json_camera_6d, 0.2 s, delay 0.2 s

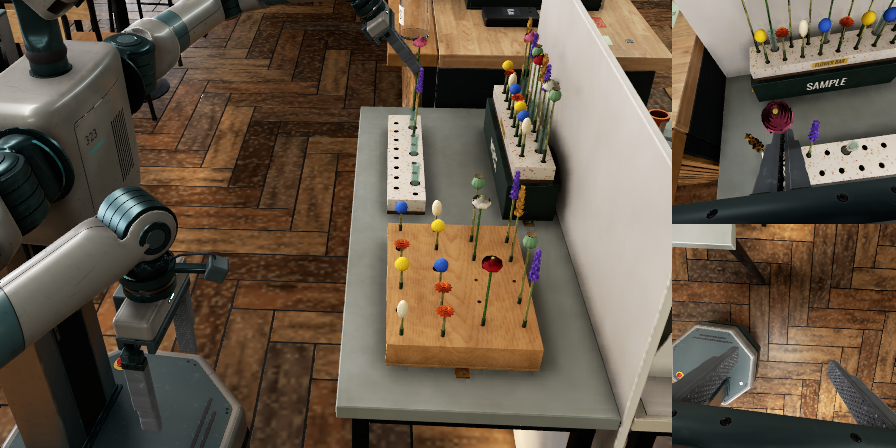R -222 210 979, 1 81 58, -17 58 -80, 128. L 193 -380 1770, 62 66 43, -6 59 -81, 4. Base. Camera 926, -1 -81 -58
{"right": {"position": [-0.222, 0.210, 0.979], "rotation": [0.986, 0.088, -0.140, -0.165, 0.577, -0.800], "gripper": 0.128}, "left": {"position": [0.193, -0.380, 1.770], "rotation": [0.782, -0.473, -0.406, -0.065, 0.585, -0.808], "gripper": 0.004}, "base": [0.000, 0.000, 0.000]}

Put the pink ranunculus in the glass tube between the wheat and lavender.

{"right": {"position": [-0.222, 0.210, 0.979], "rotation": [0.986, 0.087, -0.141, -0.165, 0.577, -0.800], "gripper": 0.128}, "left": {"position": [0.193, -0.327, 1.807], "rotation": [0.780, -0.475, -0.408, -0.073, 0.578, -0.812], "gripper": 0.006}, "base": [0.000, 0.000, 0.000]}
